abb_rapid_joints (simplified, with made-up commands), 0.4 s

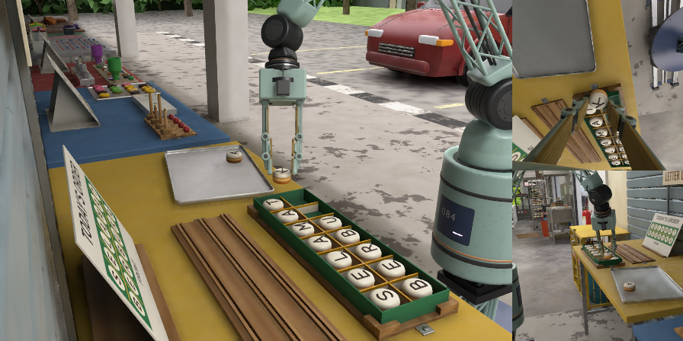R joints 22 26 123 43 37 57, 656 -104 101, 19 37 -91, -90 43 -1, 48. Torso joints 24. Camera 1198 912 532, -39 -85 -36, -91 42 -1
MoveAbsJ [22.0,26.0,122.8,42.9,37.2,57.2], v10, fine, tool0;
g_MoveTo 47.7;
Set_torso [23.6];

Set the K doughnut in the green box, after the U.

MoveAbsJ [12.2,22.4,131.8,59.9,25.5,62.8], v300, fine, tool0;
g_MoveTo 47.3;
